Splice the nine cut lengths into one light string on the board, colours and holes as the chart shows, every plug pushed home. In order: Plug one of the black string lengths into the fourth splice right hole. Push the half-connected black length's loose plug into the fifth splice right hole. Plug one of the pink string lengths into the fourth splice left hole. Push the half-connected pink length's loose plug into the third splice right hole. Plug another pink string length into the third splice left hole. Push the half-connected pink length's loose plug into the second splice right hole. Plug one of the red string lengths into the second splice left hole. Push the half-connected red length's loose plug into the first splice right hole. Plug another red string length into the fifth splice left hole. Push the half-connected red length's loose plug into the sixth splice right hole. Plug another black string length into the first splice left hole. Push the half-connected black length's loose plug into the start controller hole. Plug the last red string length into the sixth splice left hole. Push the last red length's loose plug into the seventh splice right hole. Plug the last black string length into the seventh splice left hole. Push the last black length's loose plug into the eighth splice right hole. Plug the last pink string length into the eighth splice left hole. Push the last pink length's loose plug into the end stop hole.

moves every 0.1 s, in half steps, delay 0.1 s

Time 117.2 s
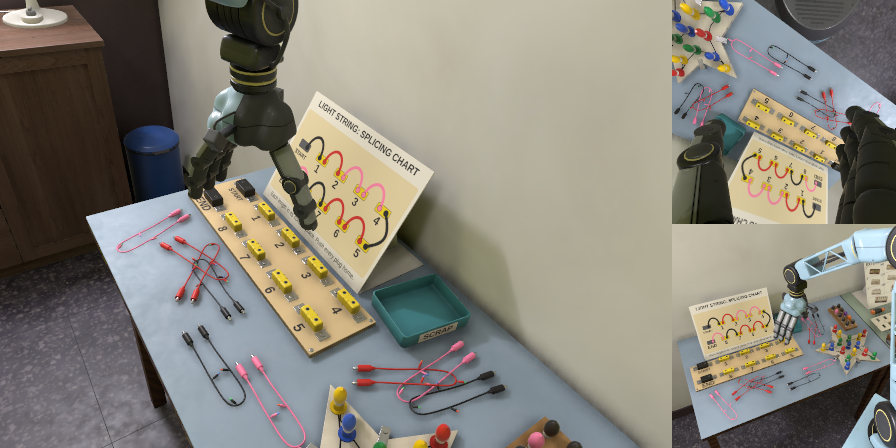C538 R474609400500600500411500545152t500408676i530590678m500590678r470590678e417473325

hold
Ri500503499r500503499
Ri500513494r500513494
Ri500520490r500520490
Ri500528482r500528482
Ri500522485r500522485
Ri500515489r500515489
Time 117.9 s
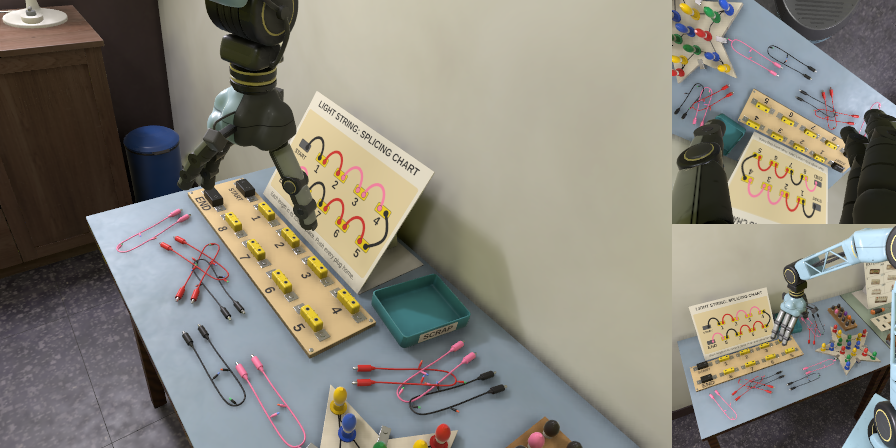C538 R474609400500600500411500545152t500407676i530614666m500590678r470614666e417473325

Ri500507494r500507494
hold
hold
Rt500504500m500497500
R500498500t500507500m500493500
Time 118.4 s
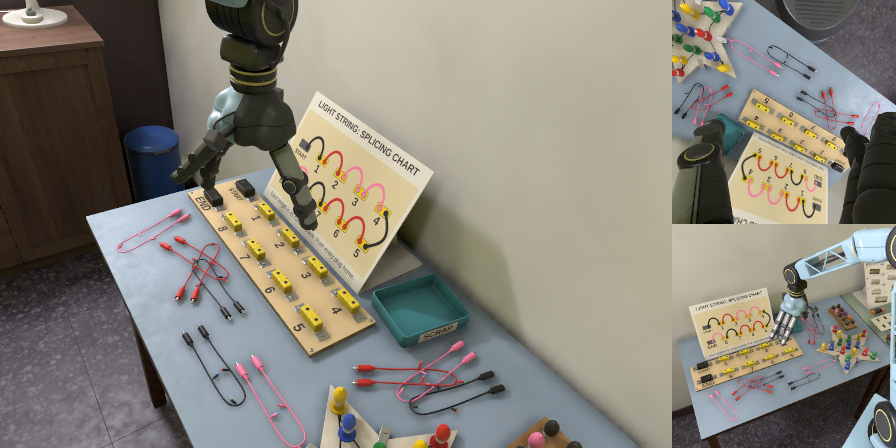C538 R474609400500600500411500545152t500407676i530620661m500590678r470620661e417473325

Rt500510500m500490500
Rt500511500m500490500
Rt500510499m500490499
Rt500508499m500489499
Rt500506499m500489499
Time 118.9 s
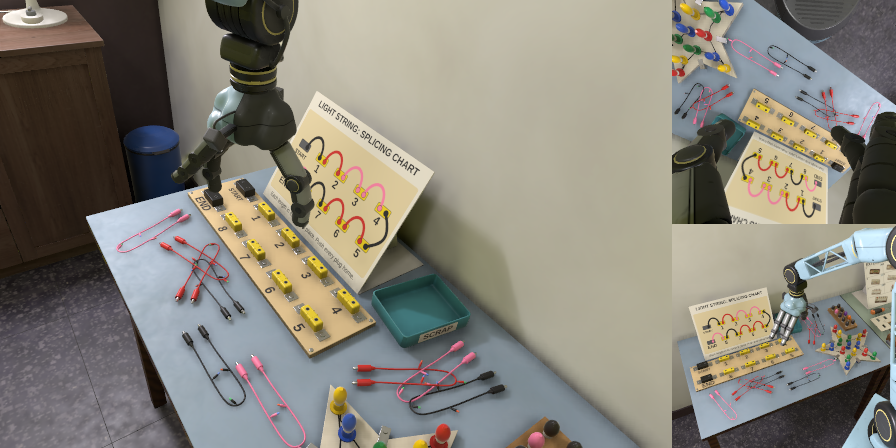C538 R474608400500600500411500545129t500422676i530620661m500575678r470620661e417473325

Rt500506500m500490500
Rt500507500m500490500
Rt500508500m500489500
Rt500508500m500488500
Rt500509500m500488500
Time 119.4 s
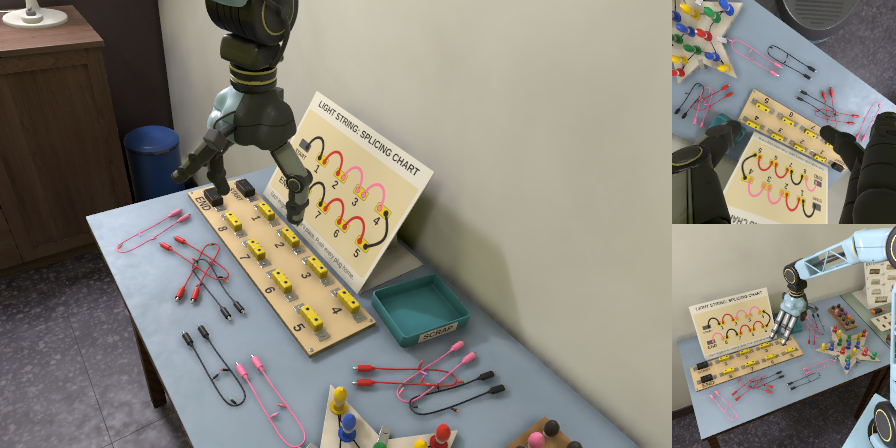C538 R474608400500600500411500545104t500431676i530620661m500559678r470620661e417473325

Rt500509500m500488498
Rt500509500m500488493
Rt500509500m500488488
Rt500509500m500489485
Rt500509500m500490489
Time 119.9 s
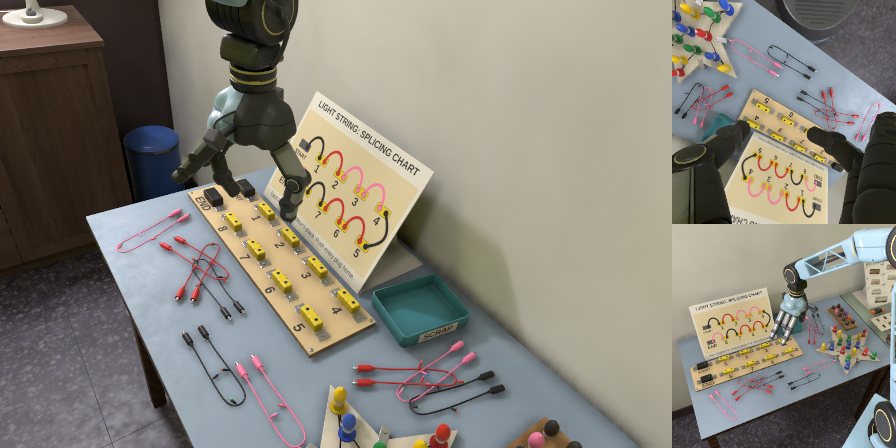C538 R474608400500600500411500545069t500444676i530620661m500537666r470620661e417473325

Rt500510496m500491494
Rt500511491m500490498
Rt500511486m500490499
Rt500511485m500495500
Rt500510489m500495500
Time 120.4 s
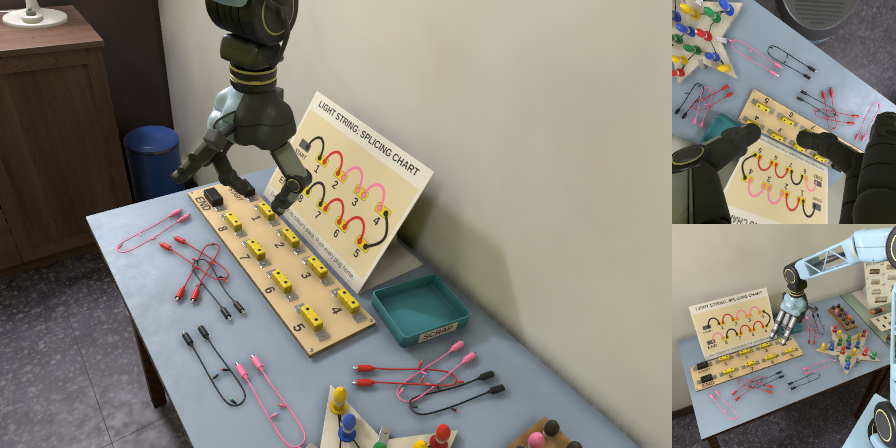C538 R474608400500600500411500545041t500459666i530620661m500524660r470620661e417473325

Rt500509494m500496500
Rt500507499
Rt500506501
Rt500505501
Rt500506500
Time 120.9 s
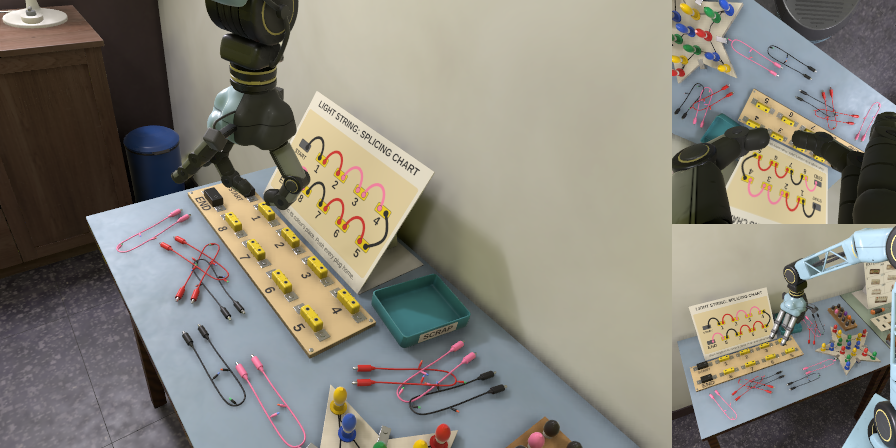C538 R474608400500600500411500545025t500471658i530620661m500520660r470620661e417473325

Rt500505500
Rt500505500
Rt500501499m500498499
Rt500503498i500502498m500493497r500502498
Rt500502500i500505496m500500501r500505496
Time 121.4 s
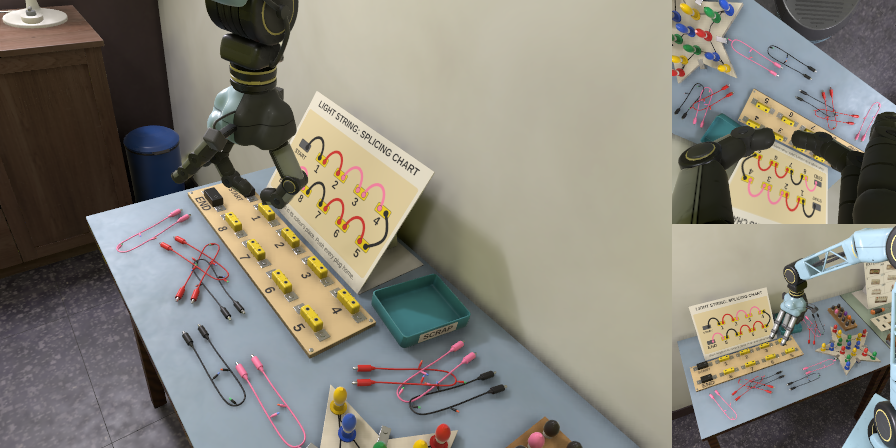C538 R474608400500600500411500545017t500477657i530620661m500518659r470620661e417473325

Rt500502499i500504496m500497499r500504496
Rt500501501i500505496m500504502r500505496
Ri500505496r500505496
Rm500503501
Ri500503497r500503497
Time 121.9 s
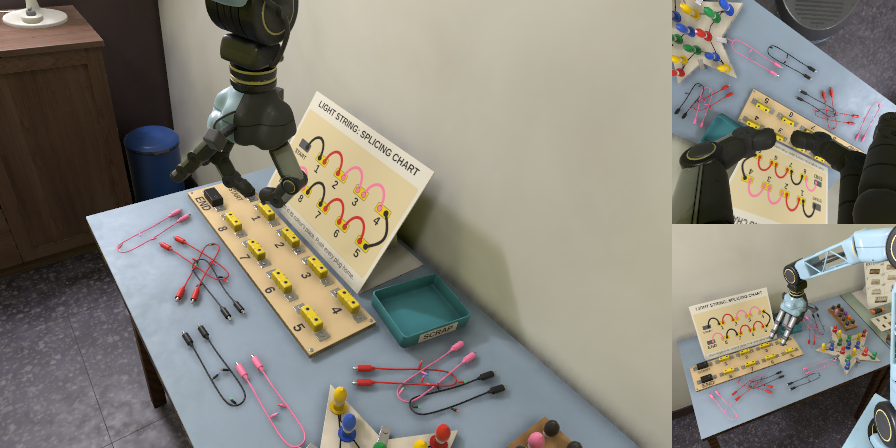C538 R474608400500600500411500545017t500478658i530623659m500519660r470623659e417473325

R500496500
R500486500e500486500
R500474500e500472500
R500462500e500462500
R500454500e498458498
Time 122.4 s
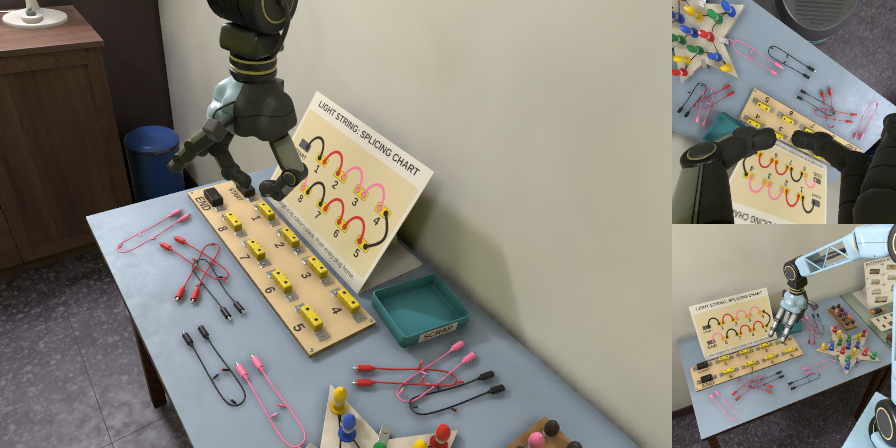C538 R474604400500600500411500545017t500478658i530624657m500519660r470624657e416470325

R500446500e495456497
R500452498e498458498
R500460500e500460500
R500464502e502462502
R500462500e500460502
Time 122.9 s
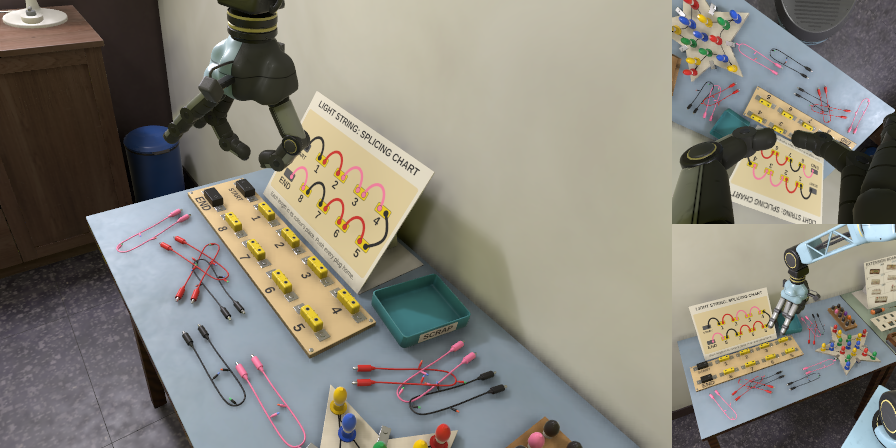C538 R474592400500600500411500545017t500478658i530625657m500519660r470624657e416458325

R500460500e500458500
R500460500e500458500
R500458500e500458500
R500458500e500458500
R500458500e500458500
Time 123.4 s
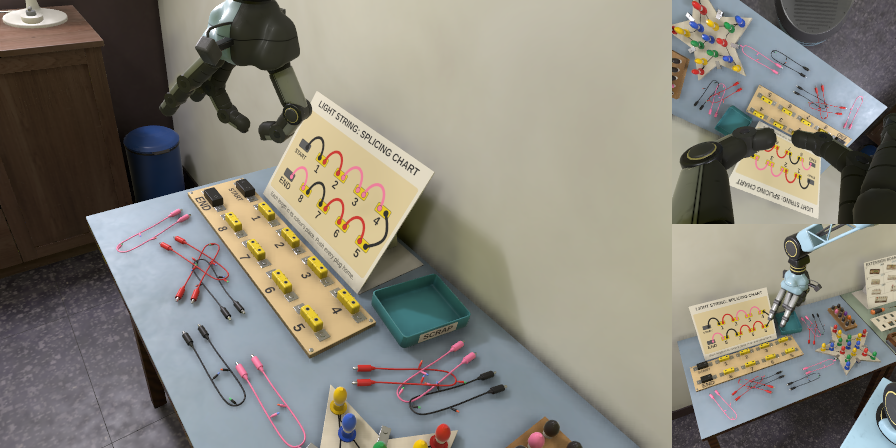C538 R474580400500600500411500545017t500478658i530625657m500519660r470624657e416447325

R500458500e500458500
R500458500e500458500
R500464498e504460501
R500476500e507466503
R500490500e505482503
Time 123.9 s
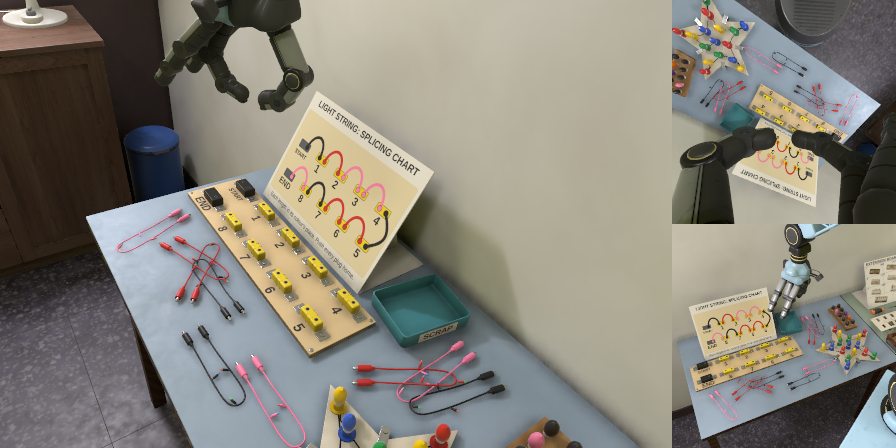C538 R474570400500600500411500545017t500478658i530625657m500519660r470625657e416436325

hold
hold
hold
hold
hold
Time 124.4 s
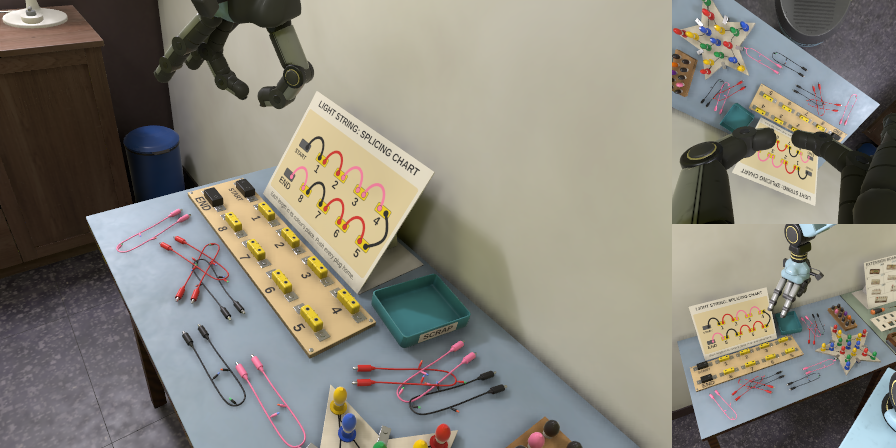C538 R474569400500600500411500545017t500478658i530625657m500519660r470625657e417433325

B507500498
B520500495
B535500491
B546499487
B553499484
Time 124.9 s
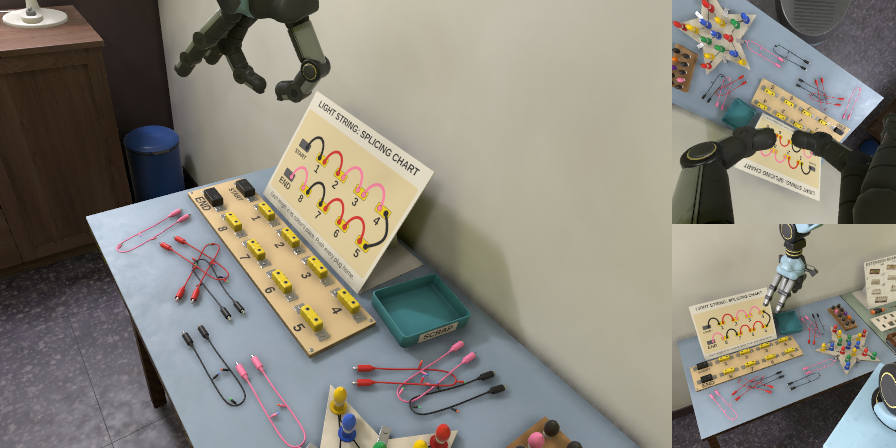C538 R481569407500600500412500547017t500478658i530625657m500519660r470625657e421433332

B554499486
B550499487
B540500489
B527500494
hold
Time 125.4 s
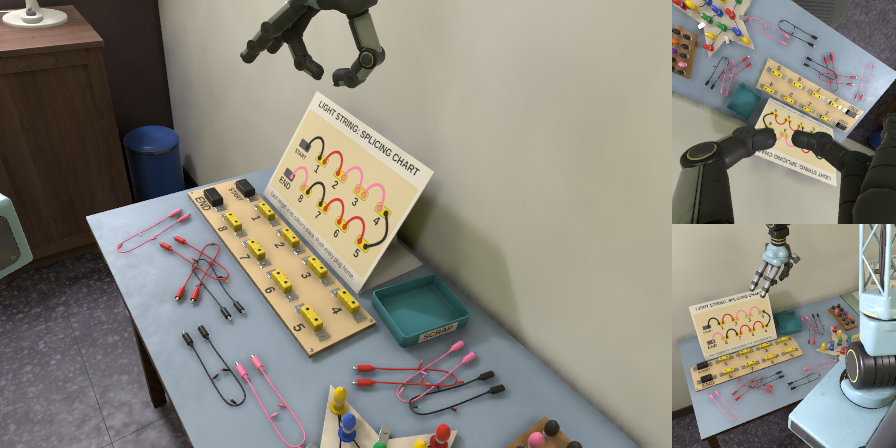C538 R500570424499600500414499551017t500478658i530625657m500519660r470625657e436433352

hold
hold
hold
hold
hold
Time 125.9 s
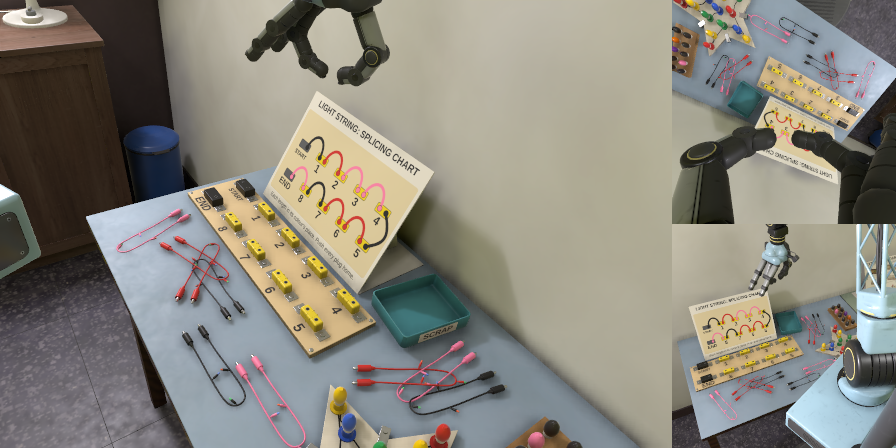C538 R500569425499600500414500551017t500478658i530625657m500519660r470625657e437433354

R503504495t500501500
R529532484502504500500m500499500
R555564470506510501500t500503499i500498502m500496498r500498502
R569578461508512500500t500501500i500501500m500499500r500501500
R569578459508510498500t500502499i500499500m500498499r500499500
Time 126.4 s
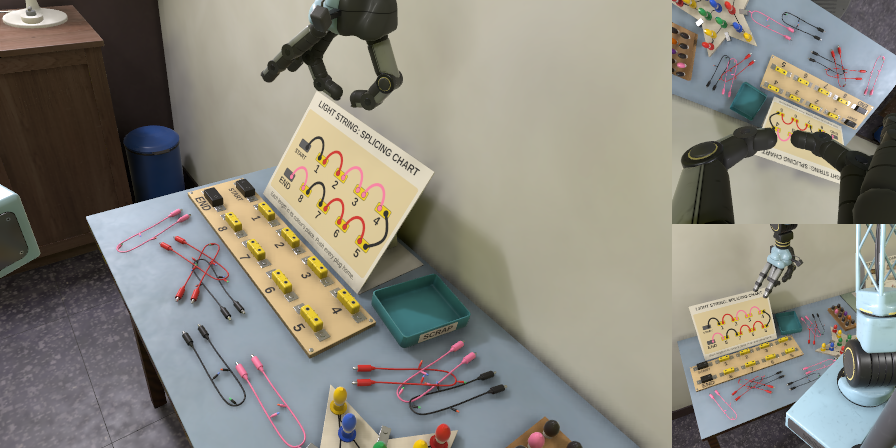C538 R508578420499600503417498555014t500480658i530624657m500517659r470624657e443436354

R565576461508510498500t500504498i500496503m500494497r500496503
R565576461508510498500t500500499i500499500m500499500r500500499
R569576461508510498500t500502499i500502499m500496499r500502499
R569576459508512498500t500499501i500509492m500503502r500509492
R565576461508512498500i500505496r500505496
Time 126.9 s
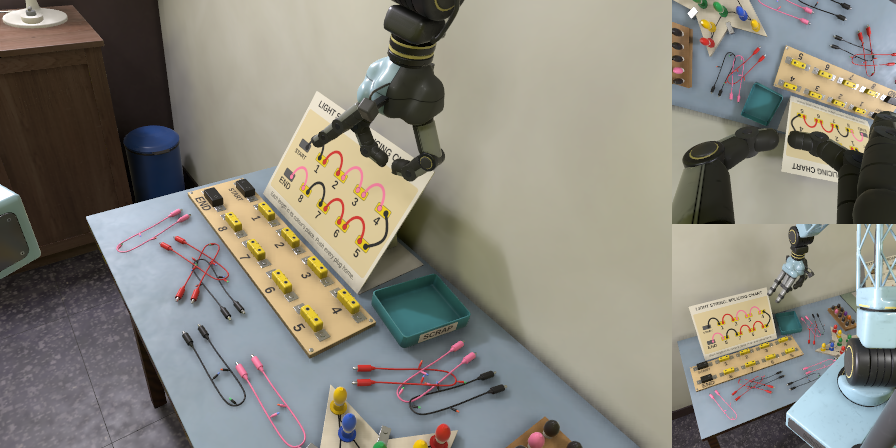C538 R527600409500600509423494563009t500482656i530620661m500514658r470620661e462447351

R567576461508510498500t500499501i500503497r500503497
R567578459508510500500i500501499
R567578459508512500500r500501499
R569576461508512498500r500504496
R567576461508510498500
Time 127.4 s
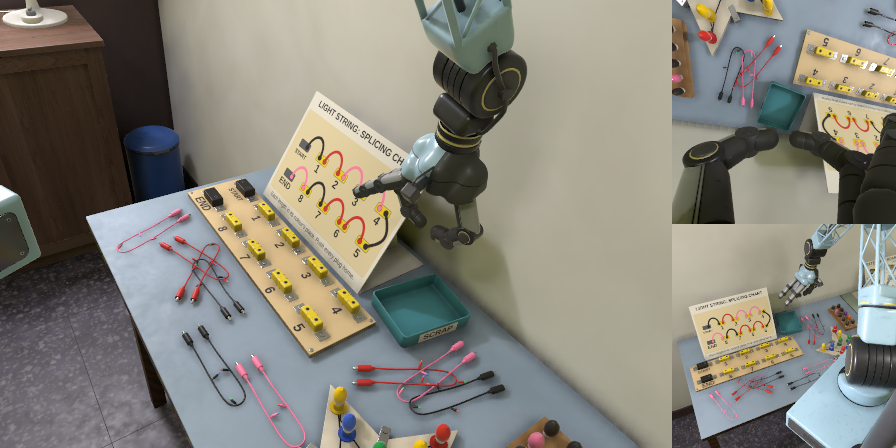C538 R545621399500599516430489570012t500481657i530624657m500517660r470622660e480464344

R567578461508510500500r500503497
R567578459508510500500r500504497
R567576461508512498500
R567576461508512498500r500502498
R567576461506510501500
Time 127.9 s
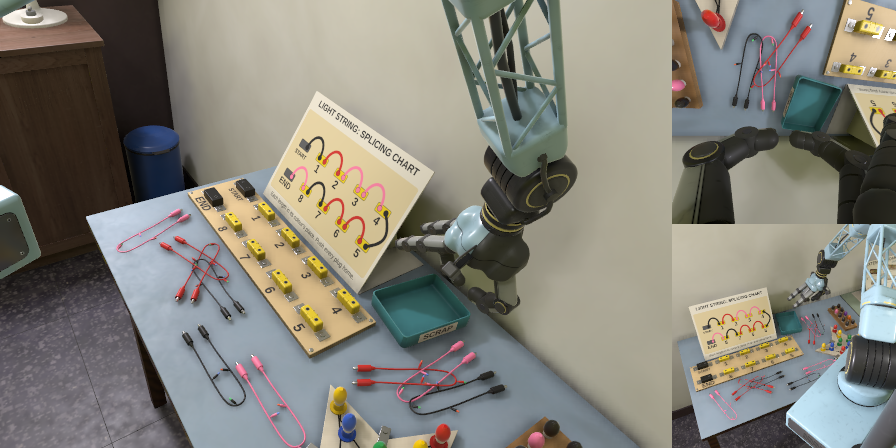C538 R563642388501597523438483576012t500481658i530625657m500517660r470625657e496485333

R565578461506510501500
R560576467508510500500
R553576470508510498500
R542576475504506499500
R529570484502504500500
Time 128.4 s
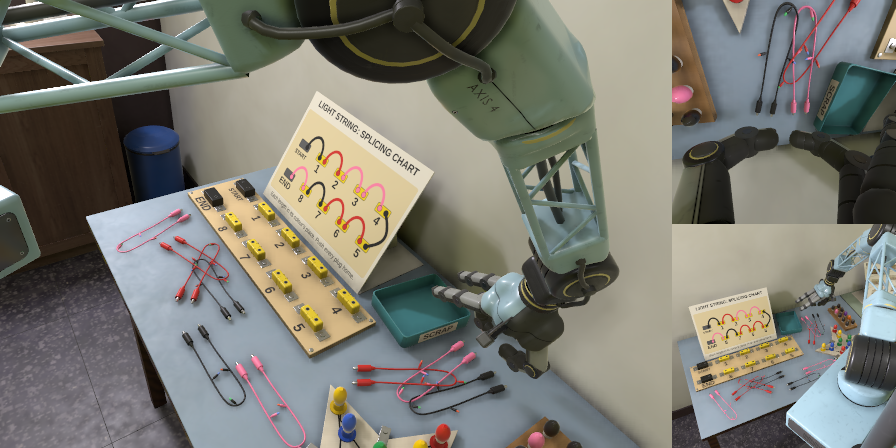C538 R579663379501596529445477580012t500481658i530625657m500517660r470625657e506510324

R515542493
R503514497502502498500
hold
R500498500
hold
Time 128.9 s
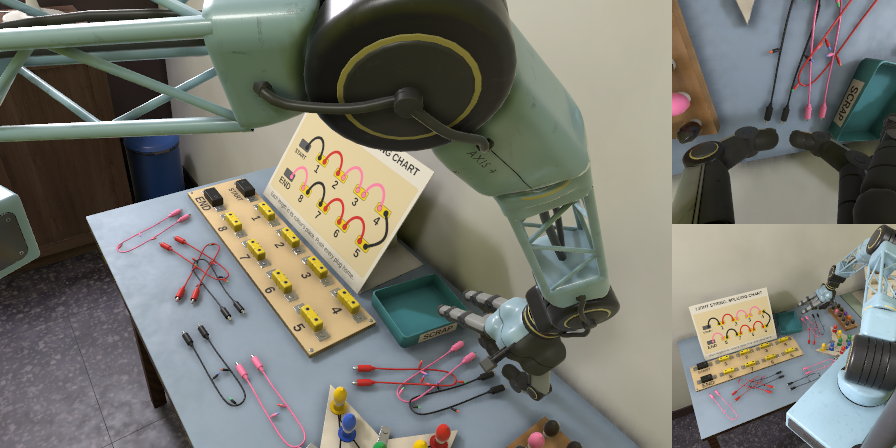C538 R582671377502595530446476581012t500481658i530625657m500517660r470625657e509521322

hold
hold
hold
R484522485
R471544471500498500500
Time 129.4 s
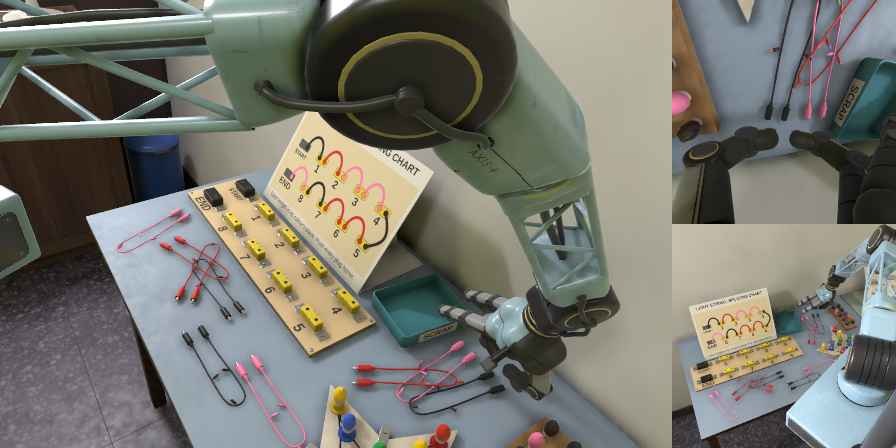C538 R582671377502595530446476581012t500481658i530625657m500517660r470625657e509521322

R474554473
R484550485
R492544493
R497532497
R500518498
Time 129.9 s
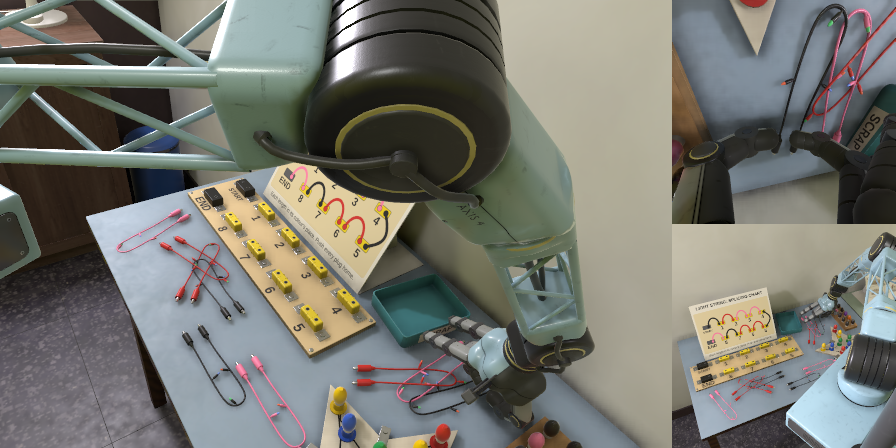C538 R577684372501595530445476580012t500481658i530625657m500517660r470625657e510528318

hold
hold
hold
hold
R498502500
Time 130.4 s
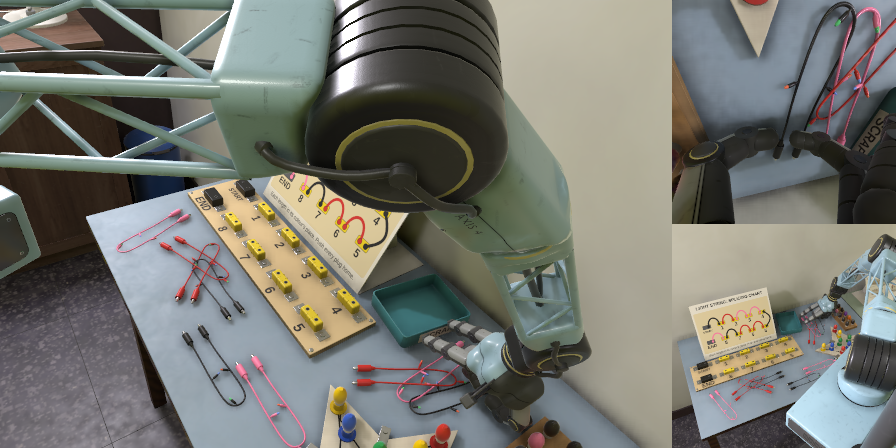C538 R577685372502595530445476580012t500481658i530625657m500517660r470625657e510530318

R498506500
R500508500
hold
Rt500499501
hold
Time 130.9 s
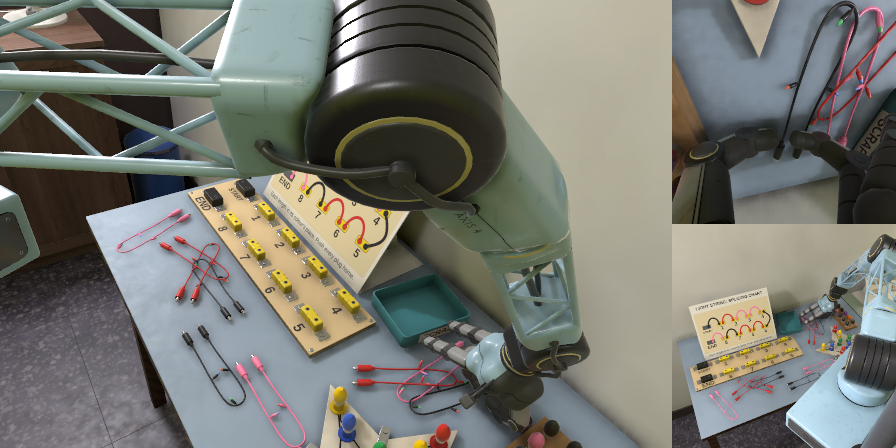C538 R577686372502596529445477581011t500482657i530625657m500517660r470625657e510530319

Rt500498502
hold
R498506502t500503501m500497500
R501506506t500505501m500496501
R504506507m500496500
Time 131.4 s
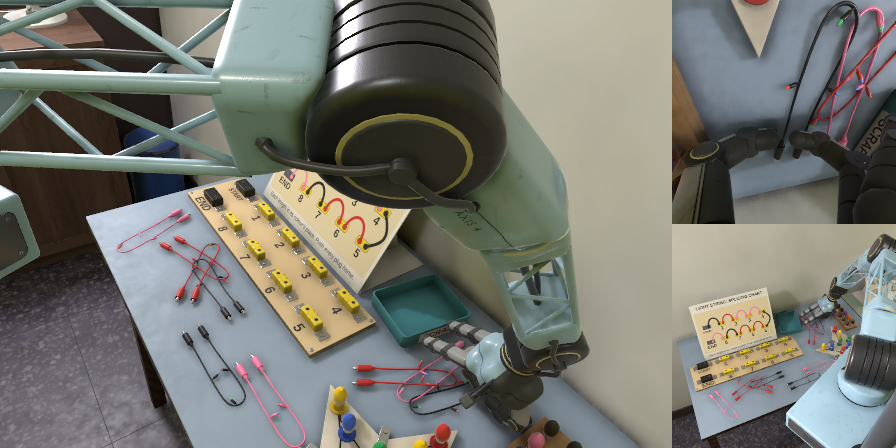C538 R577686372502596529445477581010t500482657i530625657m500516660r470625657e510530319

R502506508t500504500m500495500
R499504506t500504500m500495500
Rm500495500
Rt500504500m500496500
Rt500504500m500495500
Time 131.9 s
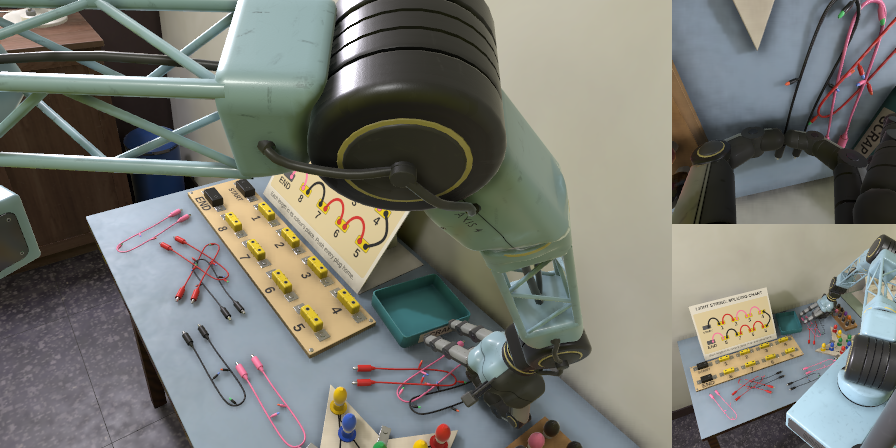C538 R578686373502596529445477581000t500488658i530625657m500509660r470625657e510531320

Rt500504500m500494500
Rt500505500m500494499
R498498502
R497488503t500501499m500496498
R498470500t500505496i500497502m500489493r500497502
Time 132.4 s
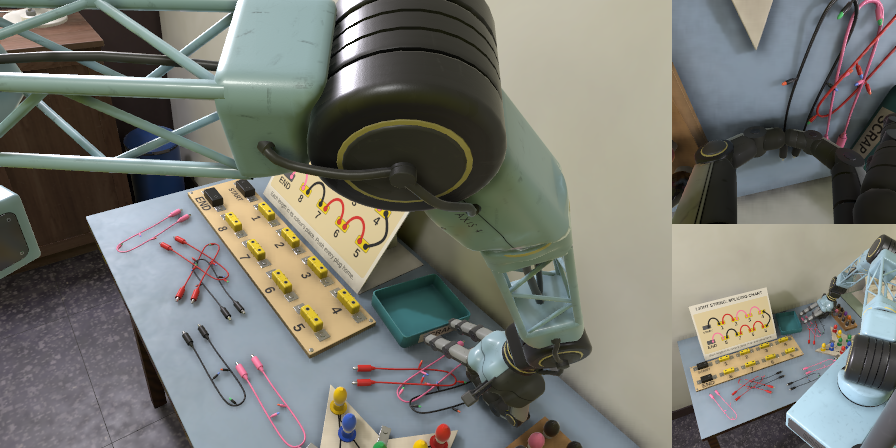C538 R578685373502596529445476580000t500490660i530625657m500509663r470625657e510531320

R500452500t500511492i500493506m500480487r500493506
R502438500t500517488i500493506m500472479r500493506
R500432500t500518488i500492506m500471478r500492506
R500442500t500506496i500492506m500490493r500492506
R498470500t500503497i500492506m500494495r500492506
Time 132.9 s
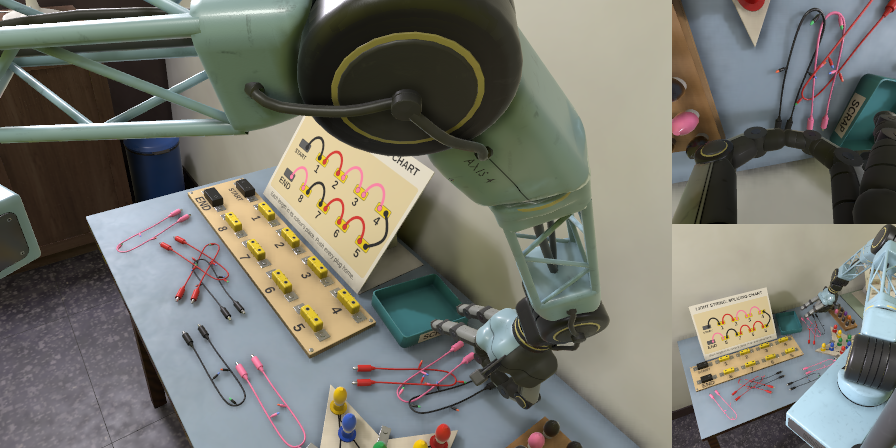C538 R578671373502596530445476580000t500491658i530616664m500507661r470616664e508519318

Rt500501498i500492505m500496496r500492505
Rt500502497i500492505m500494495r500492505
Rt500500499i500492505m500498498r500492505
Rt500500499i500492505m500499498r500492505
Ri500495503r500495503
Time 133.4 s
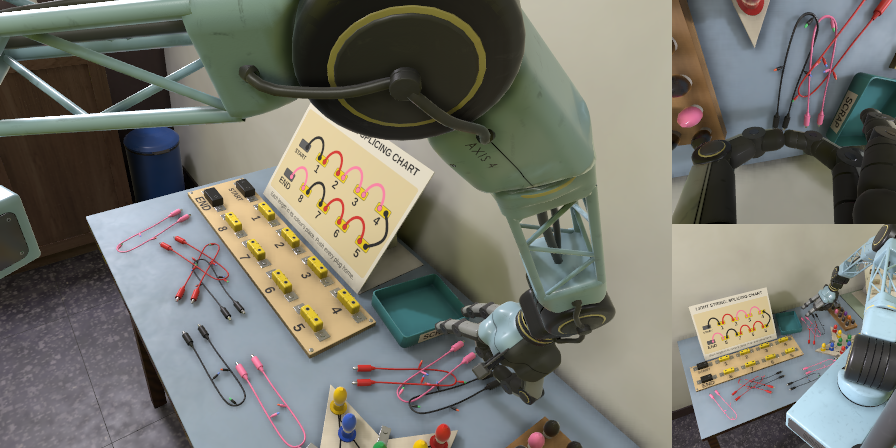C538 R578669373502596530445476580000t500489657i530604672m500508660r470604672e507517318

Ri500501499r500501499
Ri500506496r500506496
Ri500507496m500498499r500507496
R502502502i500506497r500506497
R516516509t500498500i500507496m500501499r500507496
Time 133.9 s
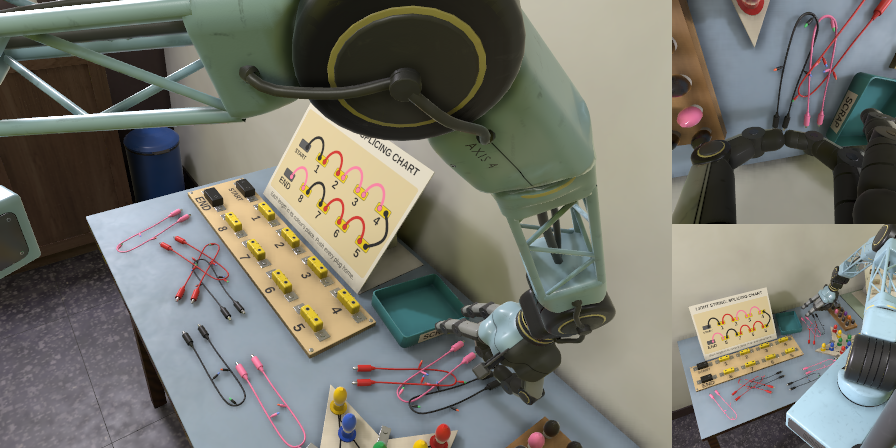C538 R578669373502595530445476580000t500489657i530607670m500509660r470607670e507517318

R530530516t500493500i500511492m500507500r500511492
R523526513498498500500t500490501i500512491m500510501r500512490
Rt500491501i500512490m500509501r500512490
Rt500495501
Ri500504496m500501500
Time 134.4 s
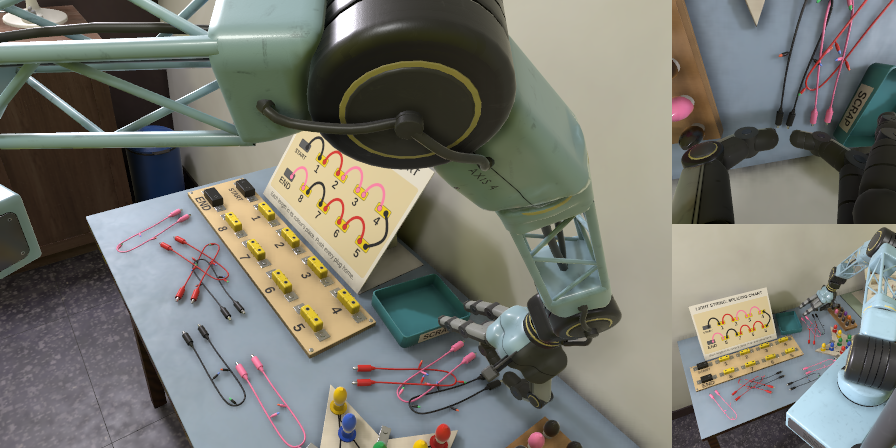C538 R582673375501596529445476580015t500480658i530622660m500518660r470622659e509523321

hold
Rt500501500
Rm500499500
hold
hold
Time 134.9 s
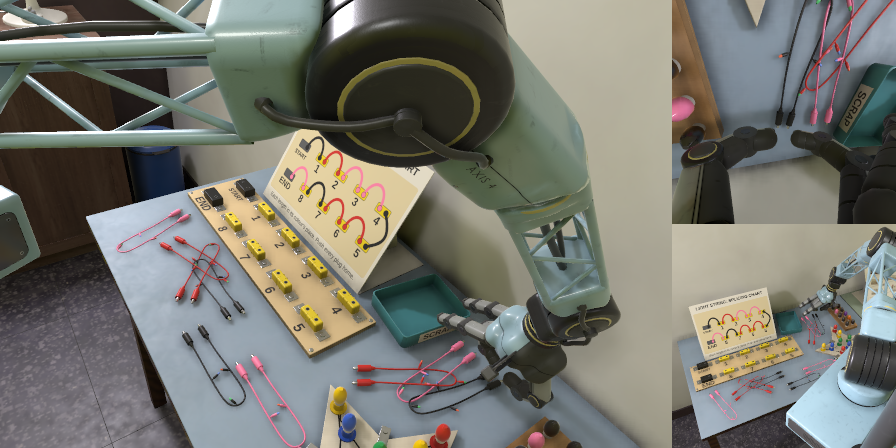C538 R582673375501596529445477580015t500480658i530624657m500518660r470624657e509523321

R481522496502492500500t500501500m500499500
R466542493502484500500
R472550492500488500500
R487544497500494500500
R494536499
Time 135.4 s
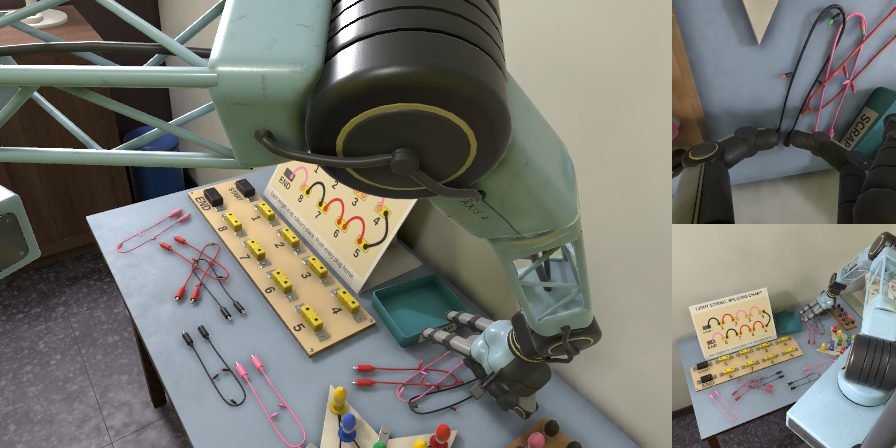C538 R577682374499596529438476575013t500481658i530624657m500517660r470624657e509528319

R498526498
R500514498
hold
Rt500499501
Rt500499502
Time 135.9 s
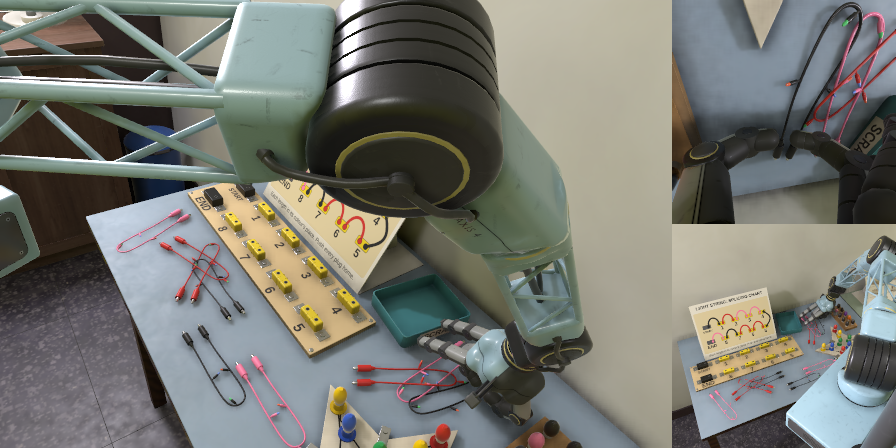C538 R577686374499596529438477575012t500482657i530624657m500517660r470624657e510532319

Rt500500502m500498500
Rt500504501m500495500
Rm500495500
Rt500505501m500495500
Rt500504500m500495500
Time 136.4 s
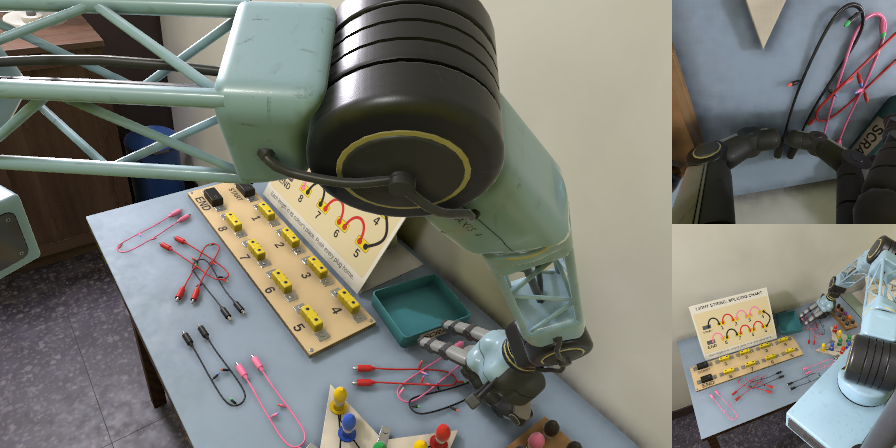C538 R577686373500596529438477575004t500485658i530624657m500512660r470624657e510532319

Rt500504500m500495500
Rt500504500m500495500
Rt500504500m500497500
Rt500504500m500495499
Rt500505500m500494499
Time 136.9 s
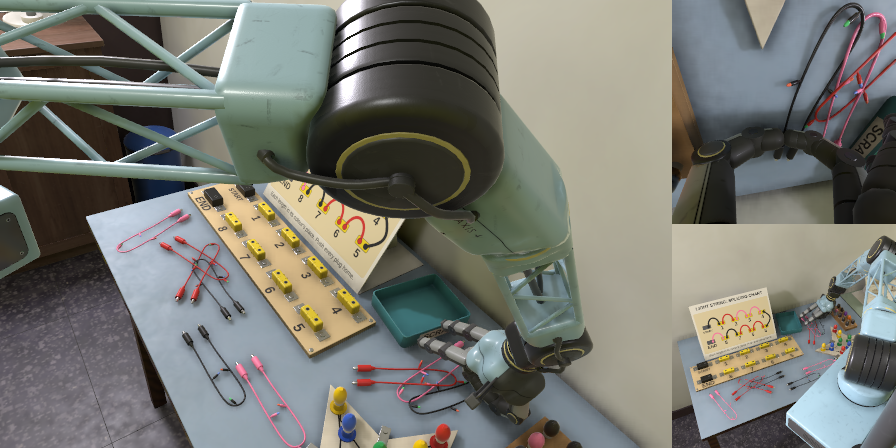C538 R577686373499596529438477575000t500488658i530624657m500508661r470624657e510532319

hold
Rt500502500m500498499
Rt500507495i500497503m500488492r500497502
Rt500513491i500494505m500478484r500494505
R497504503t500517487i500493506m500471477r500492506
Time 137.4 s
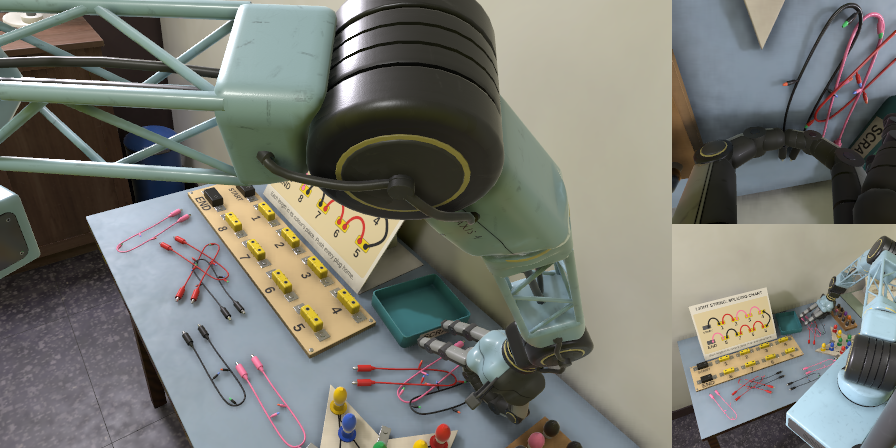C538 R577686373499596529438477575000t500490658i530622659m500508661r470622659e510532319

R497494503i500492506m500471478r500492506
R498480502i500492506r500492506
R502458500i500492506r500492505
R500444500t500514490i500492505m500475482r500492505
R500434500t500511493i500492505m500480487r500492505
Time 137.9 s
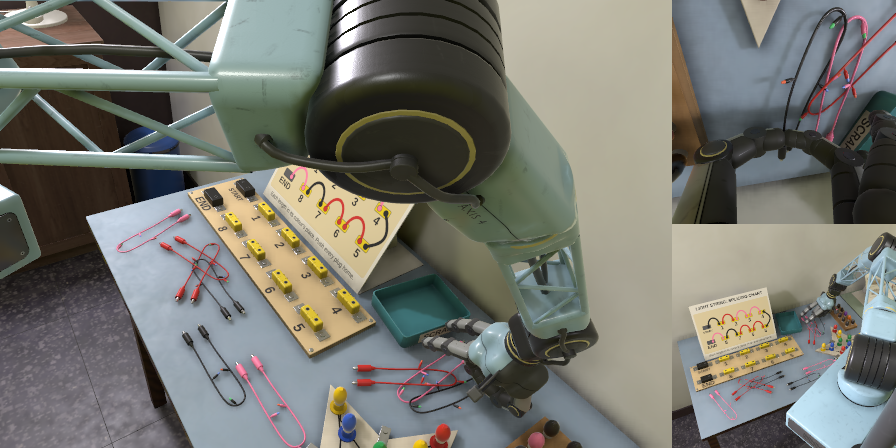C538 R577680374499596530438476575000t500490658i530612667m500507661r470611667e510528318

R498434500t500508495i500492505m500484491r500492505
R500456500t500509494i500492505m500483489r500492504
Ri500492504m500484490r500492504
R500500502t500510493i500492504m500482488r500494503
Rt500508494i500494503m500484490r500496503
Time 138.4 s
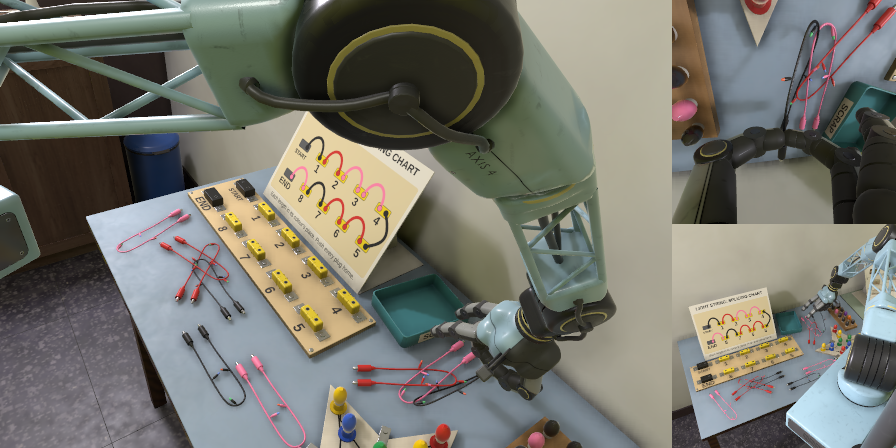C538 R577669374499596530438476575000t500490659i530600674m500507662r470599673e507518317

Ri500495502r500496502
Ri500497501r500497502
hold
hold
Ri500501500
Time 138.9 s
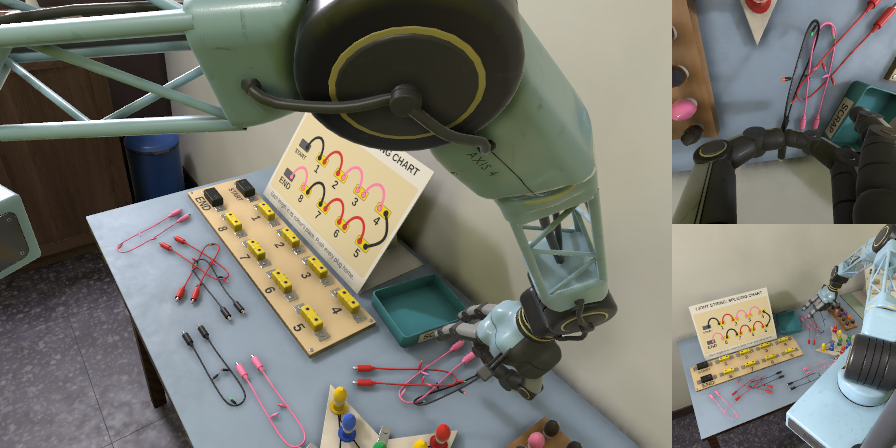C538 R577669374499596530438476575000t500490658i530594677m500507662r470595676e507518317

hold
hold
hold
hold
hold
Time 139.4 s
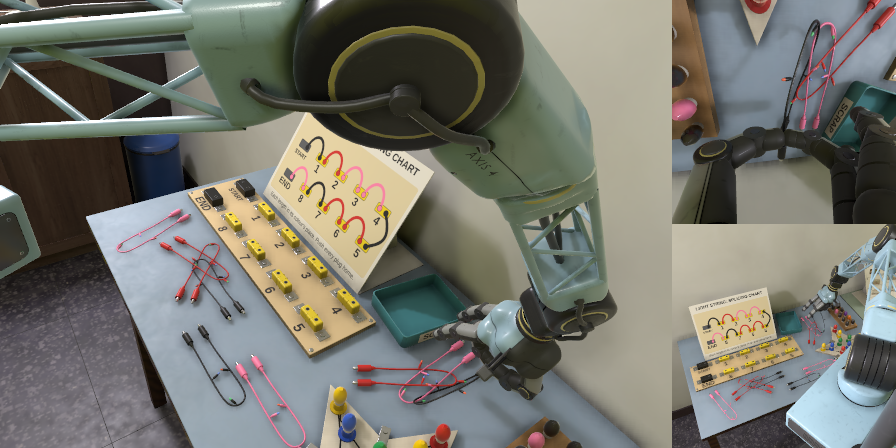C538 R577669374499596530438476575000t500490658i530595676m500507662r470594677e507518317

hold
hold
hold
hold
hold
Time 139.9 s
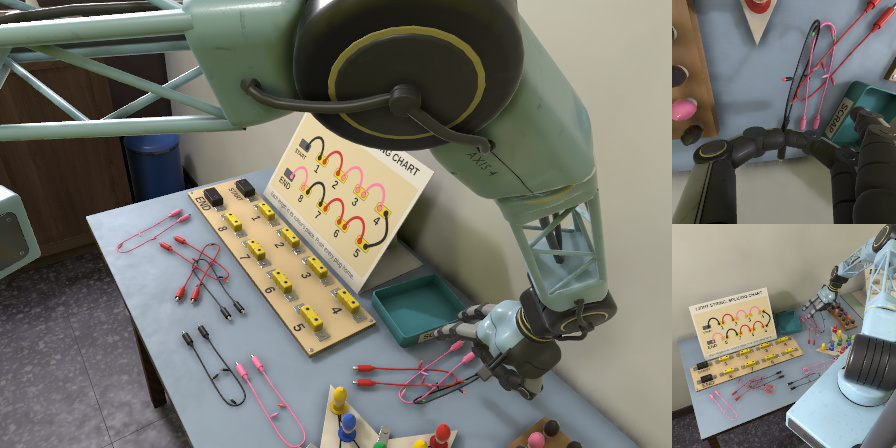C538 R577669374499596530438476575000t500490658i530595676m500507662r470594677e507518317

hold
hold
hold
hold
hold
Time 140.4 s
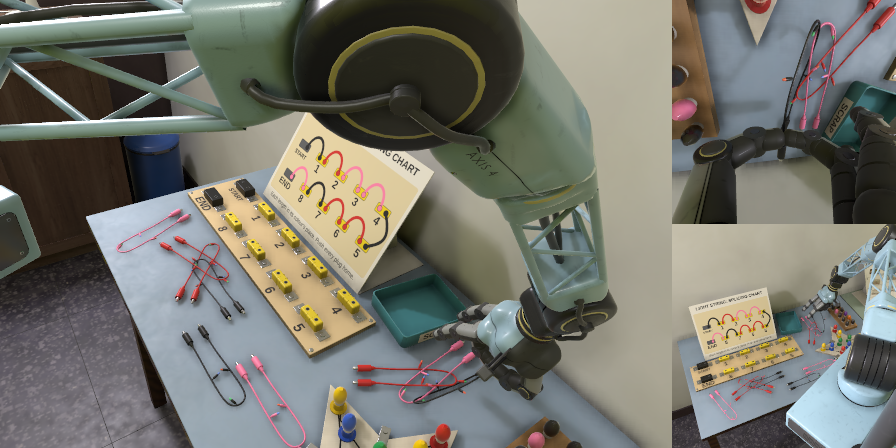C538 R577669374499596530438476575000t500490658i530595676m500507662r470594677e507518317

hold
R480460500
R460422503
R453402502t500510494m500483489
R453406502t500511493m500481487e464406495
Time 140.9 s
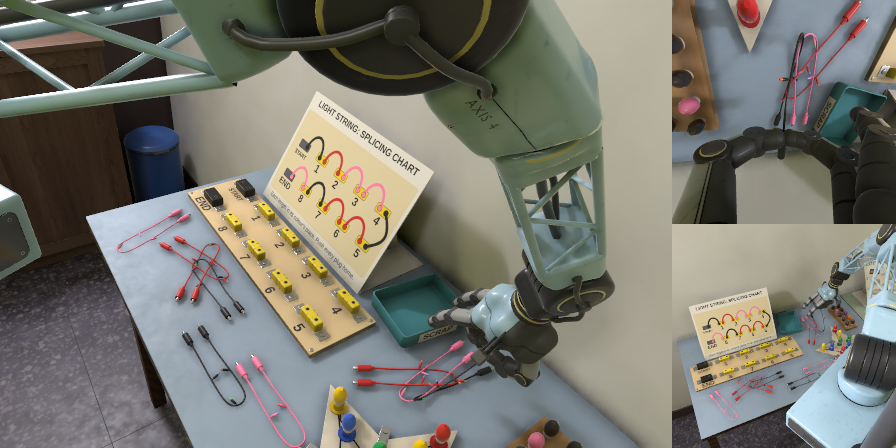C538 R570656374500596530438477575000t500490658i530595676m500507662r470594677e503504316

R455408501t500513492m500478485e460408496
R453408502t500514490m500476482e458412493
R453406502t500516489m500474480e453416492
R455408501t500518488m500472478e451420492
R453408502e447422493
